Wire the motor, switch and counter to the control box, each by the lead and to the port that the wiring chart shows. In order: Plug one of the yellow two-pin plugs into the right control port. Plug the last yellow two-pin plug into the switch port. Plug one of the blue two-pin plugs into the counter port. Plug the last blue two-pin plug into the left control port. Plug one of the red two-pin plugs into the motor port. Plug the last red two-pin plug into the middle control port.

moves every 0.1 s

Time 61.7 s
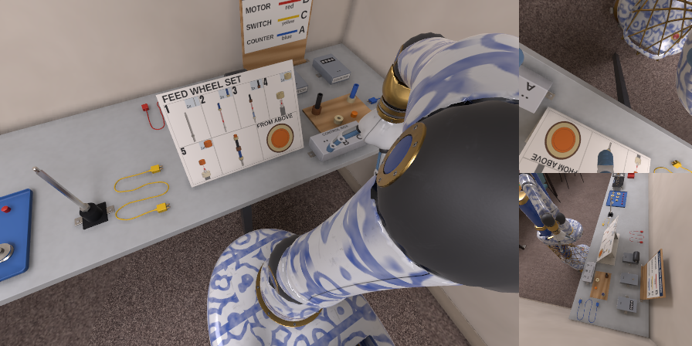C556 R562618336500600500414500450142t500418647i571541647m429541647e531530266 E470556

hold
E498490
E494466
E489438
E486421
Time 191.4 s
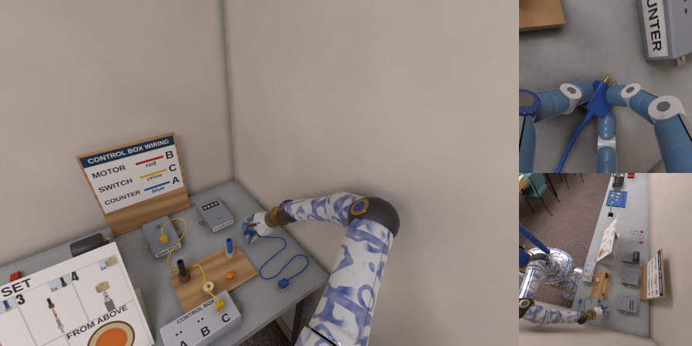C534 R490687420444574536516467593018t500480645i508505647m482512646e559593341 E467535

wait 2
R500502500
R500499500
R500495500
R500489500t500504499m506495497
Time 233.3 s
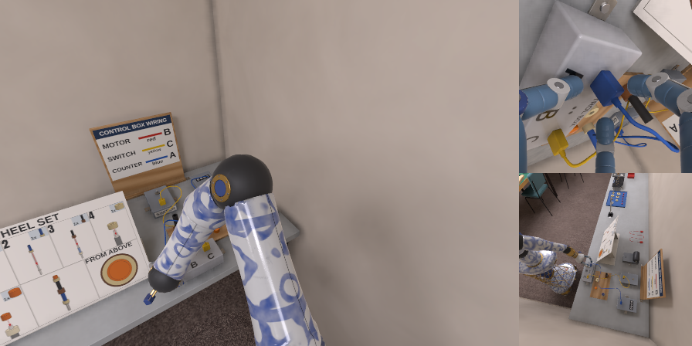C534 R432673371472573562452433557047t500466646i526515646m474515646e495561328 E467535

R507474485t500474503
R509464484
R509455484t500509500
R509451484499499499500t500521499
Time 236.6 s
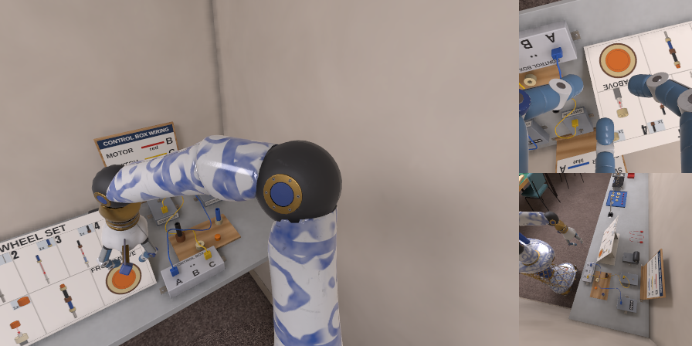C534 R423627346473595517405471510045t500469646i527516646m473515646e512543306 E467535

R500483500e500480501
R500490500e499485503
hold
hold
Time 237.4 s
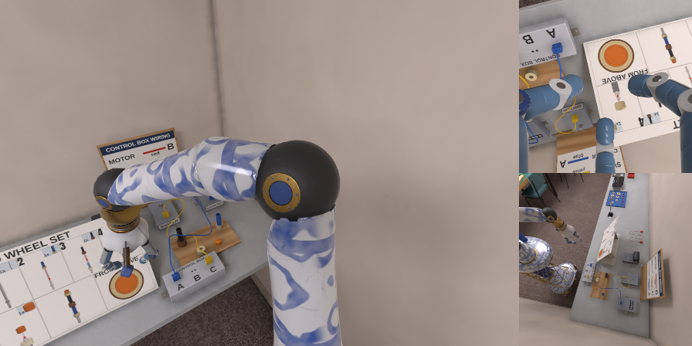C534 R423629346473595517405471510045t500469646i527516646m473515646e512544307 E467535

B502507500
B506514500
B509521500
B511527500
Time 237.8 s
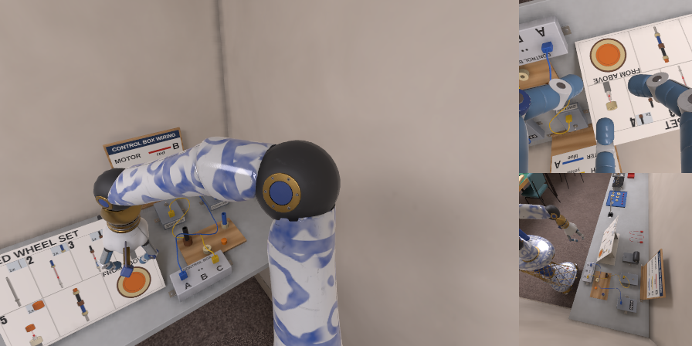C534 R423629346473595517405471510045t500469646i527516646m473515646e514544307 E467535

B513533500
B515539500
B518545500
B520550500
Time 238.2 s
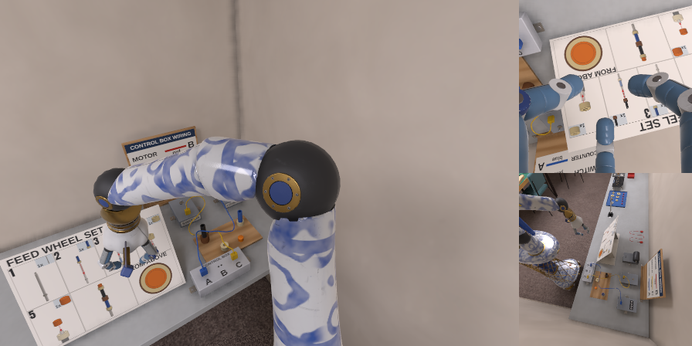C534 R423629346473595517405471510045t500469646i527516646m473515646e515544308 E467535

B522554500
B523558500
B525562500
B526564500
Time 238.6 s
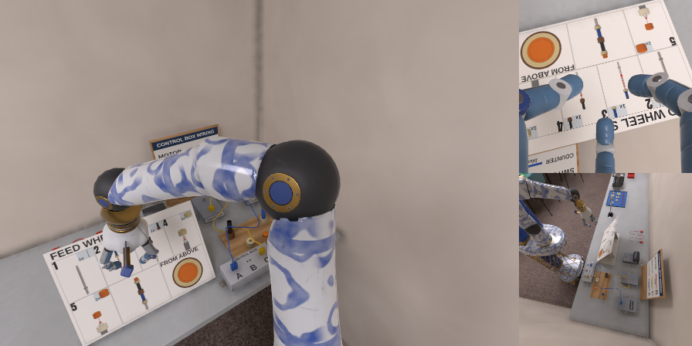C534 R423629346473595517405471510045t500469646i527516646m473515646e516544308 E467535

B527566500
B527568500
B528569500
B528569500
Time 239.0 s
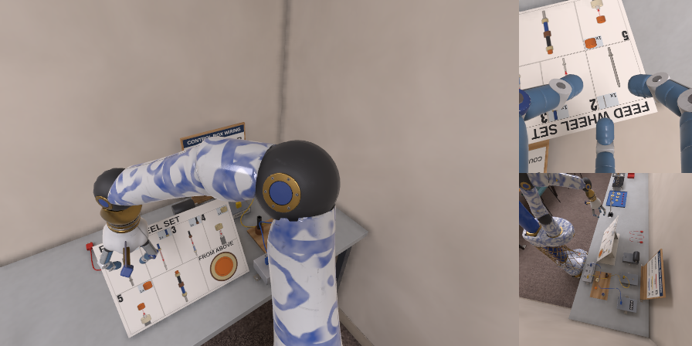C534 R423629346473595517405471510045t500469646i527516646m473515646e516544308 E467535

B527568500
B526566500
B526564500
B525562500
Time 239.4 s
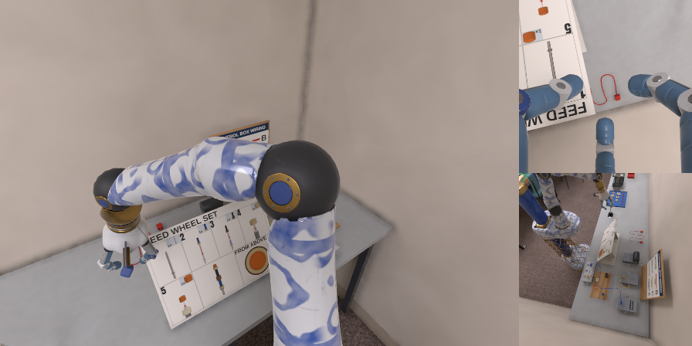C534 R424629346473595517405471510045t500469646i527516646m473515646e516544308 E467535

B523559500
B522555500
B520550501
B518545501
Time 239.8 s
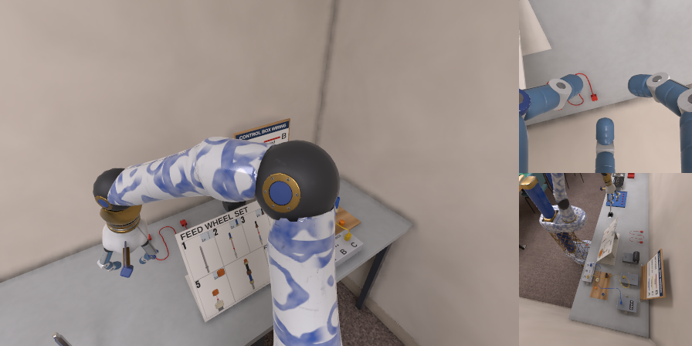C534 R423629346473595517405471510045t500469646i527516646m473515646e512544307 E467535

B516540500
B514534500
B511528500
B509521500
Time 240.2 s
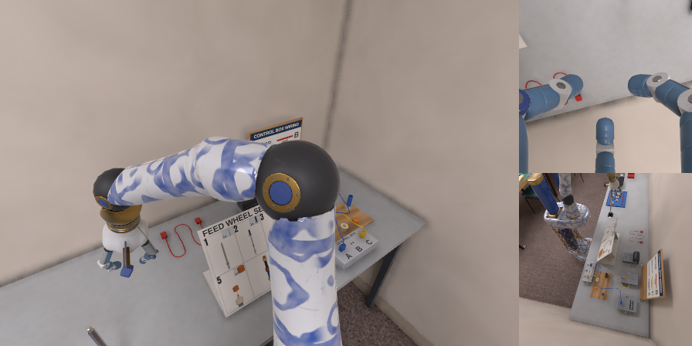C534 R424629346473595517405471510045t500469646i527516646m473515646e513544307 E467535

B506514500
B503508500
B503504500
B508505500
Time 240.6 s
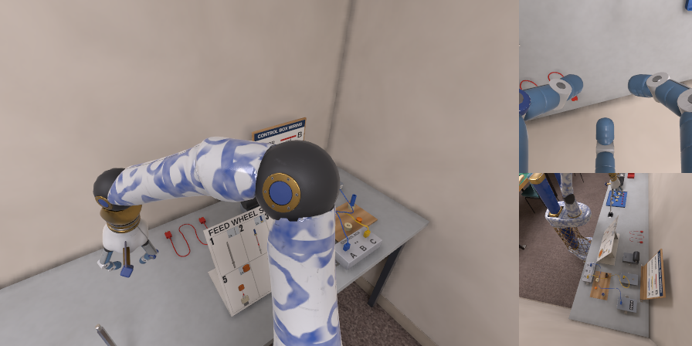C534 R423629346473595517405471510045t500469646i527516646m473515646e512544307 E467535

B516510500
B525515500
B531519500
B536523500
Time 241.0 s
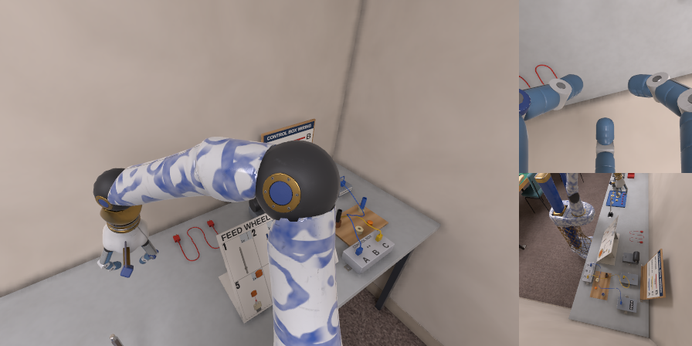C534 R423629346473595517405471510045t500469646i527516646m473515646e514544306 E467535

B540525500
B542526500
B541525500
B538524499
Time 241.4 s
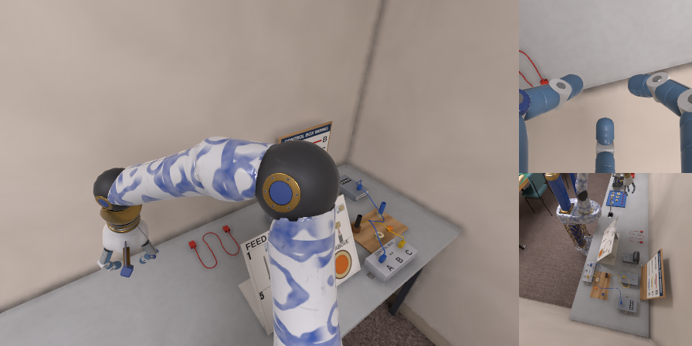C534 R423629346473595517405471510045t500469646i527516646m473515646e514544306 E467535

B533521500
B526517500
B519512500
B510506500
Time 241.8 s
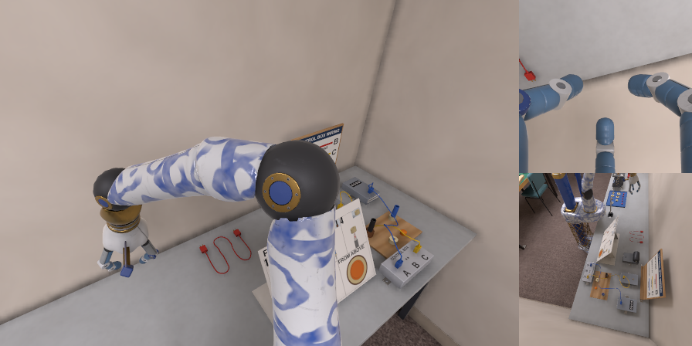C534 R423629346473595517405471510045t500469646i527516646m473515646e512544307 E467535

hold
hold
R502501502501498500500
R501505506503495499500
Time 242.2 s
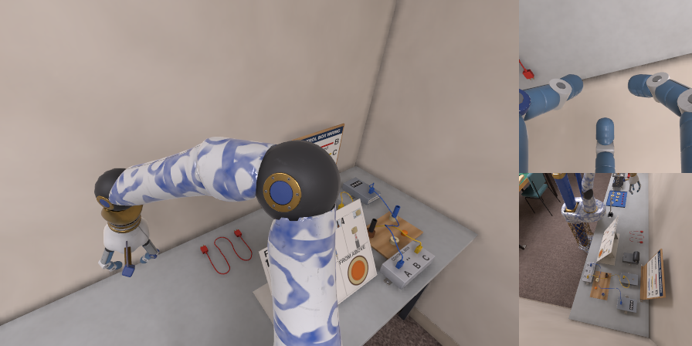C534 R424629346473595517404471508045t500469646i527516646m473515646e512544307 E467535

R504509511505490498500
R507512516508486498500
R509516522510482497500
R510518525511479496500
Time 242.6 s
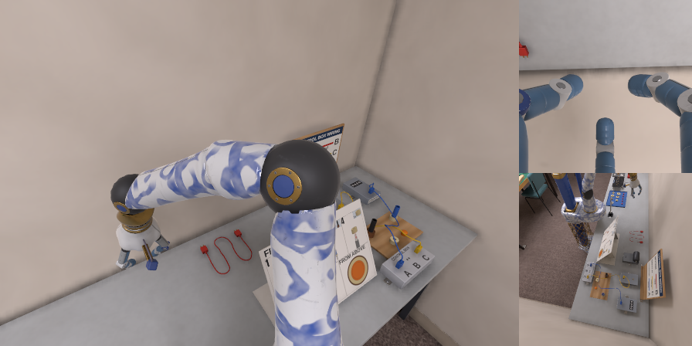C534 R427635354472593522405476482045t500469646i527516646m473515646e513546311 E467535

R510519525512478495500
R510519525513479494500
R510519525513479494500
R510519525513479494500
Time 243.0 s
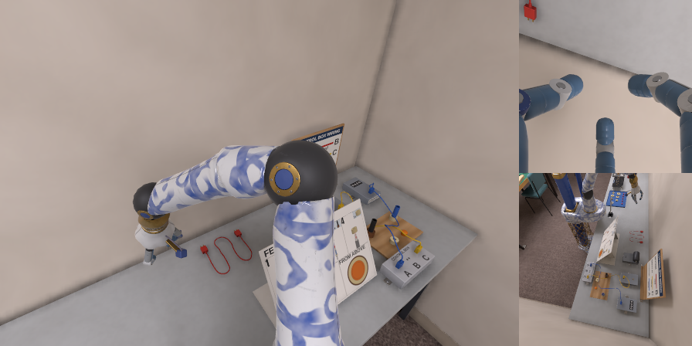C534 R431643365471591530414489449045t500469646i527516646m473515646e515549317 E467535

R511519526513479493500
R511519526513479493500e503510515
R510519526513479492500e503510515
R511519526513480492500e501510513
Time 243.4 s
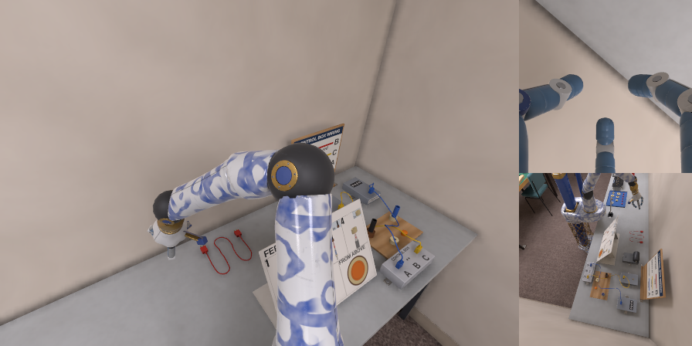C534 R435652376470588537435509425045t500469646i527516646m473515646e516554324 E467535

R510519525513480491500
R510519525513480491500
R511519526514480490500
R511518526514481490500
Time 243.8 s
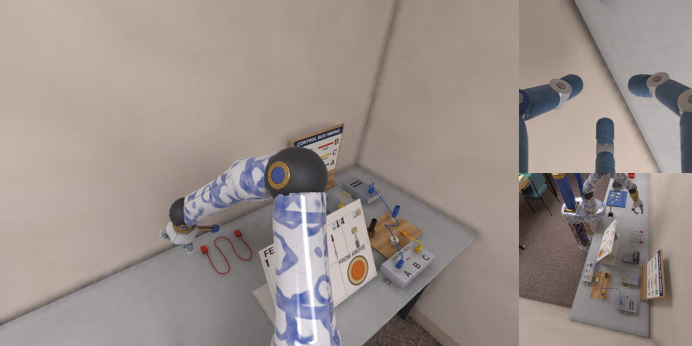C534 R439660387469584544462532413045t500469646i527516646m473515646e516558329 E467535

R510518526513481490500
R510518526513481489500
R511518526514481489500e500515514
R510519525514481489500e502517516
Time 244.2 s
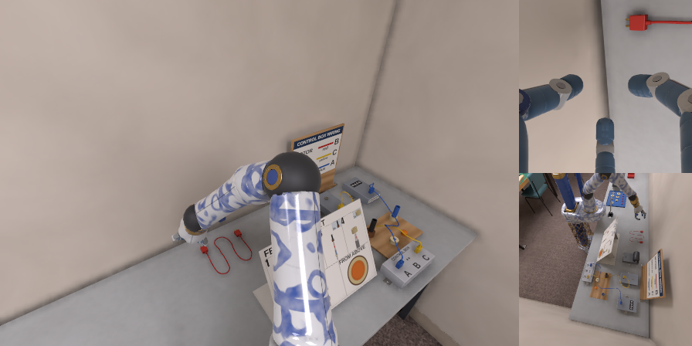C534 R443668398468580551494552415045t500469646i527516646m473515646e515563335 E467535

R510519526514482488500e502518516
R510518527514482488500e503519516
R509519524512484488500e504521516
R509521521511486490500e505523516
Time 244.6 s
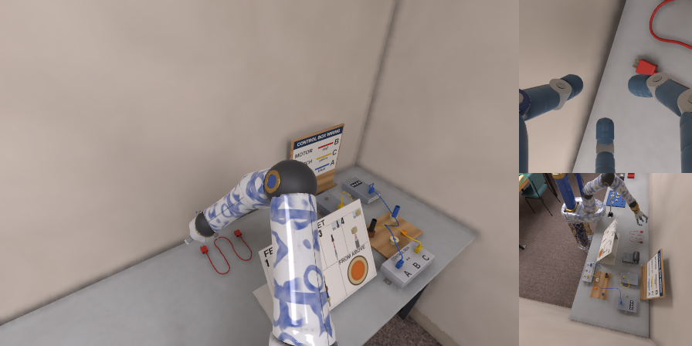C534 R447677409468576557525565428045t500469646i527516646m473515646e516571341 E467535

R506525516509490492500e506526517
R504529511506494495500e506528517
R502532506503497498500
R501534502
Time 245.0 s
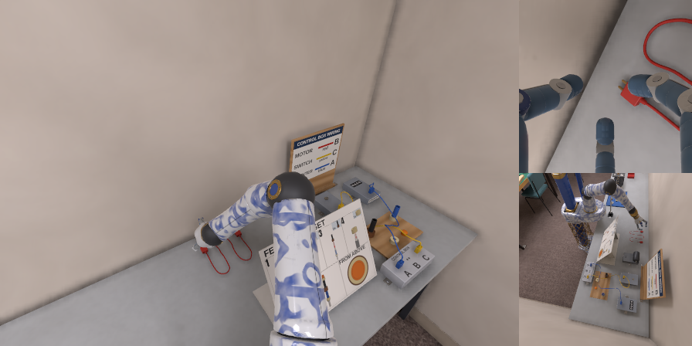C534 R448689413467574559535568435045t500469646i527516646m473515646e518583348 E467535

R501531500501500500500
R501526500
R500518500
R500511499
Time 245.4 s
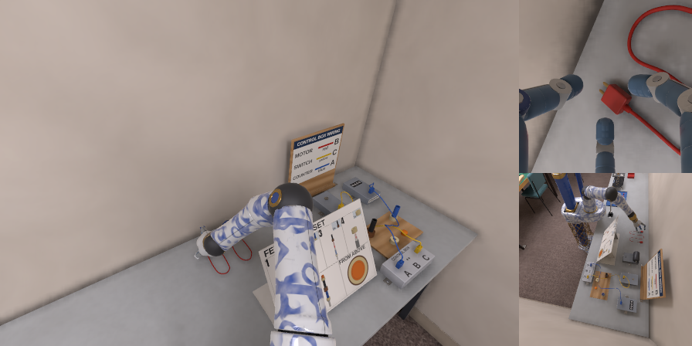C534 R448699413467573560535568435045t500469646i527516646m473515646e519593353 E467535

R500505499
hold
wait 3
R500499501
hold
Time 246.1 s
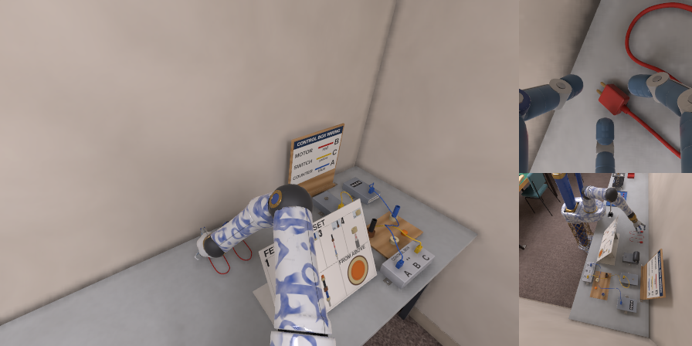C534 R448700413467573560535568436045t500469646i527516646m473515646e519594353 E467535

hold
hold
R498500500
R495501500
R492504500500499499500
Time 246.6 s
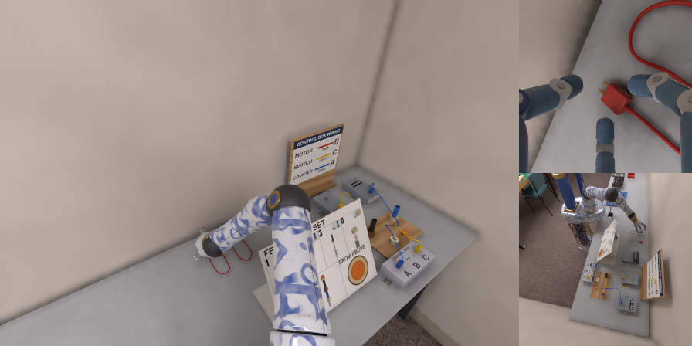C534 R447700413468573560535568436045t500469646i527516646m473515646e518594353 E467535

R491506500
R494509500500499500500
R498511501
R500511500
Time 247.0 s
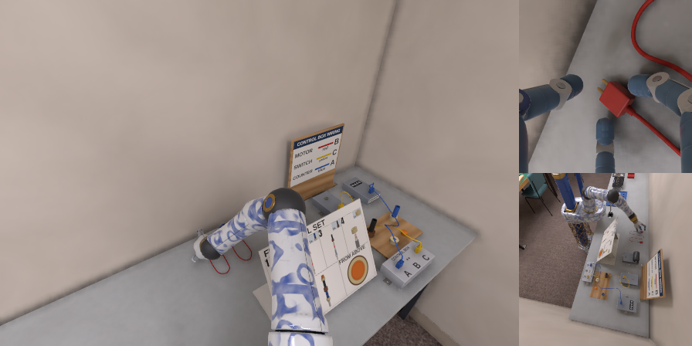C534 R445704413467573559536568436045t500469646i527516646m473515646e515598354 E467535

R500510499
R500508500
R500508501i500502501m500503501
Ri500504502m499505502
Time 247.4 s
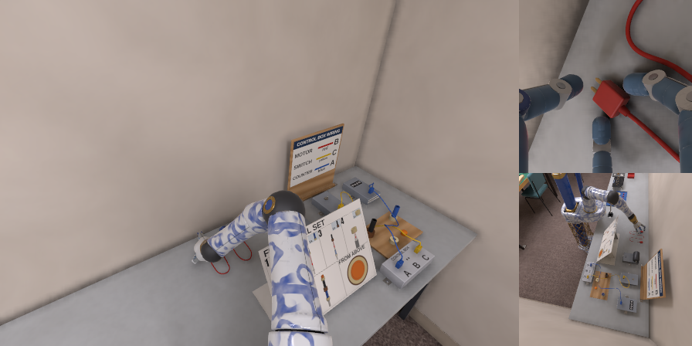C534 R445706413467573560536568436041t500469646i526510645m475510645e515600355 E467535

hold
Ri501507503m498507503
Rm498508503
Rt500502500i498505502m501506502
Rt500505500i496502501m504503502
Ri495502501
Rt500505500i495502501m504503501
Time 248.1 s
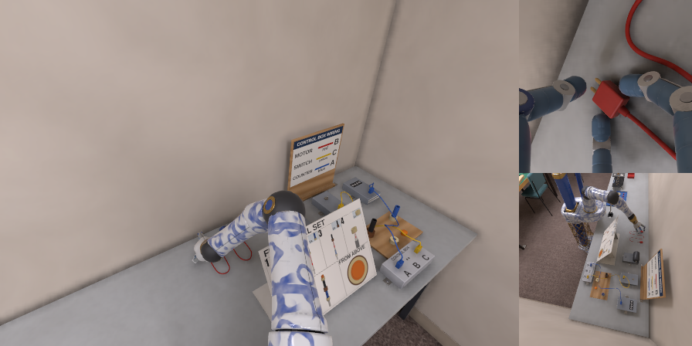C534 R445706413467573560536568436033t500473646i522508646m478508645e515600355 E467535

Rt500505500i496502501m504503501
Rt500505500i496502501m504503501
Rt500505500i495502501m504503501
Rt500505500i498503501m501504501
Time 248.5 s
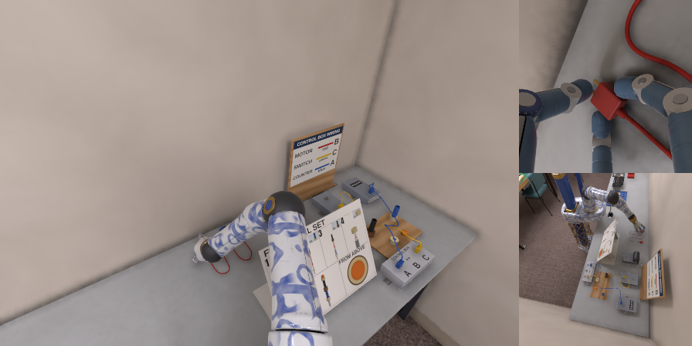C534 R445707413467573560536568436025t500479646i519506646m481506645e516601355 E467535

Rt500505500i500505501m499505501
Rt500505500
Rt500505500
Rt500505500
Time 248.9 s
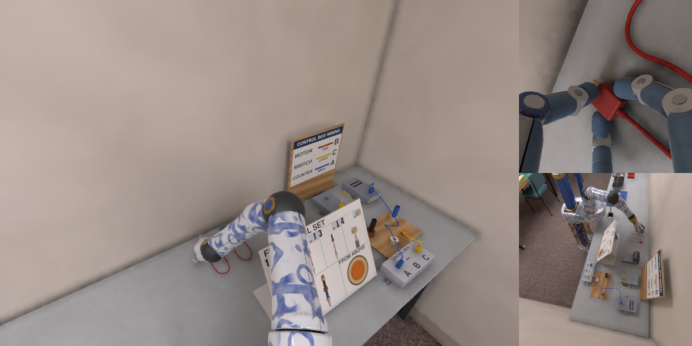C534 R445707413467573560536568436020t500485646i518506646m481506645e516601355 E467535

Rt500505500
Rt500505500
Rt500502498i496502499m504503500
Rt500505496i491498496m509499497
Rt500509495i486495494m514496495
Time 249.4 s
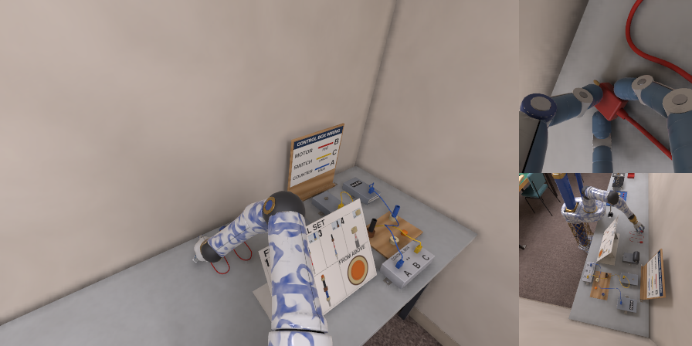C534 R445707413467573560536568436017t500489646i518507645m481506645e516601355 E467535

Rt500509496
Rt500508496
Ri487496494
hold
R500501500
R500499500
R500494500
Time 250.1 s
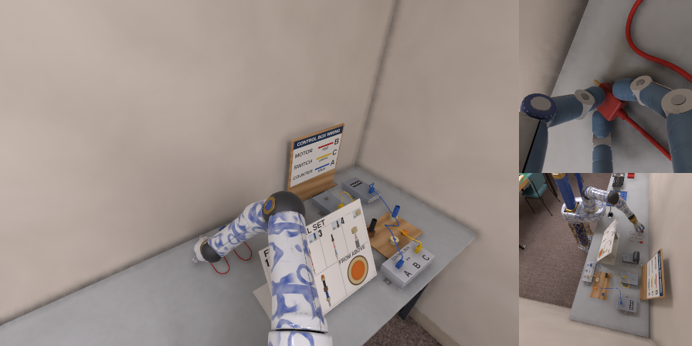C534 R445707413467573560536568436014t500492644i517506645m482506645e516600355 E467535

R500489499t500504498i486496494m514497494
R500482500m515497493
R500478500t500502499e501483495
R500481500i485496493
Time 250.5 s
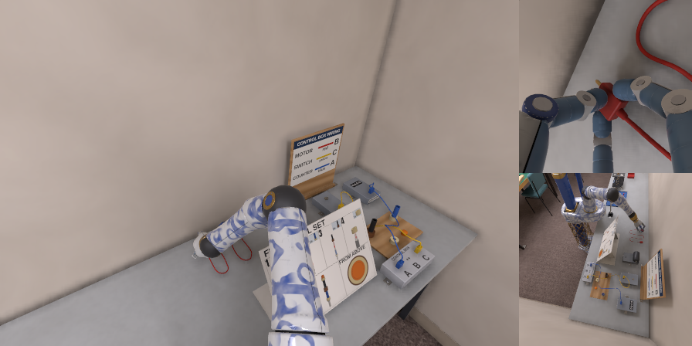C534 R445700413467573560536568436013t500493644i517506645m482507645e516594353 E467535

R500486500
hold
R500498500t500501500
Rm515497493
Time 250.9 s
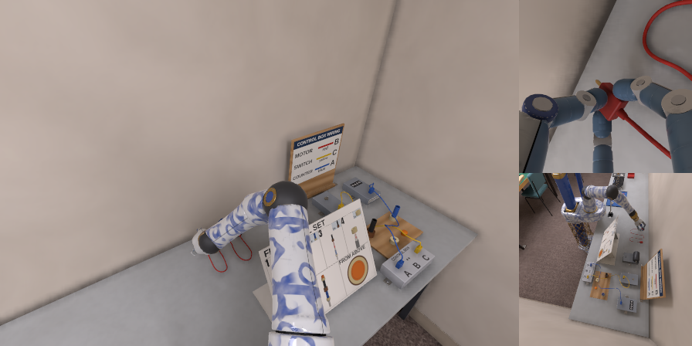C534 R445697413467573559536568436013t500493644i517507645m482507645e516591352 E467535

Ri484497493
R500499500
R500495500
R500489500m515498493
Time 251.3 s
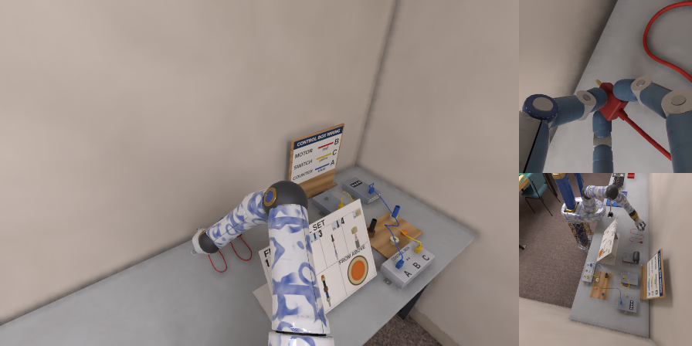C534 R445696413467573559536568436014t500493644i517507645m482507645e516591352 E467535

R500479500
R500470500
R500462500m516498493
R500457499500501500500i484497493
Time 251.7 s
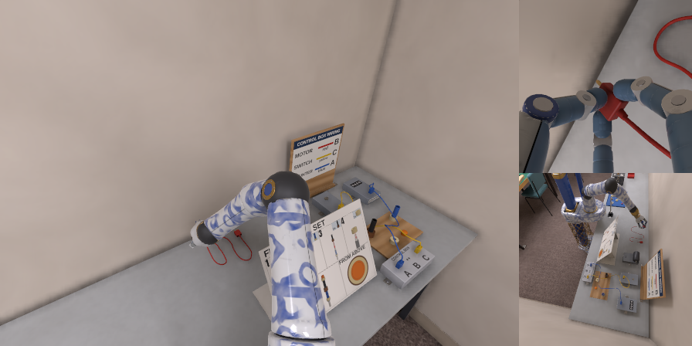C534 R445684413467573560536568436014t500493644i517507645m482507645e514580347 E467535

R503457498498503502500t500501500
R507460496496505504500t500500501i484498493
R514465492494509507500
R519470488491514510500m516498493
